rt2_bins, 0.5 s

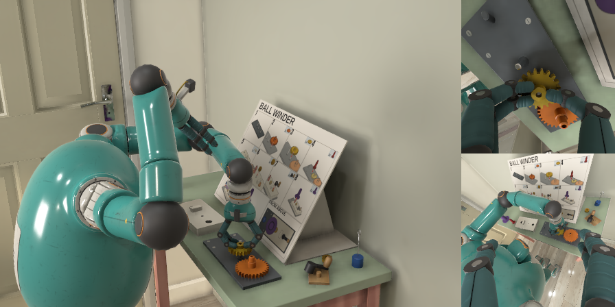R 222 -197 1336, 44 60 -67, 55 -77 -32, 126, tips 0 -75 146, 12 74 147, -12 74 147. L 376 -98 944, -2 1 -100, 86 -51 -2, 15, tips 0 19 130, 12 -14 131, -12 -13 130. Base. Camera -34 -1433 1722, 27 90 -33, 96 -29 -3

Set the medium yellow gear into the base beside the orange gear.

0 128 128 128 128 128 128 0 128 128 128 128 128 128 128 128 128 128 128 118 128 128 128 255 128 126 126 128 130 127 128 129 128 128 128 128
